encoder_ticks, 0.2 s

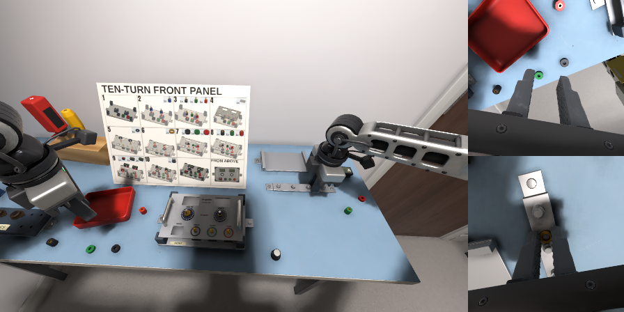R joints 72 52 -89 100 -104 78 -38, 437 -245 20, 0 0 -100, -100 5 0, 15. L joints 103 84 -106 134 -92 87 9, 300 311 132, 0 0 -100, -65 -76 0, 28. Torso joints 449. Base. Head 0 46. Camera 121 0 473, 70 0 -72, 0 -100 0
2864,2641,1031,3187,867,2941,1616,15,3220,3008,837,3574,1005,3034,2148,28,449,0,0,2048,2049,2568

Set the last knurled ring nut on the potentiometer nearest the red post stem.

2887,2648,1040,3206,884,2966,1572,0,3202,3049,826,3589,976,3020,2105,28,449,0,0,2048,2050,2568
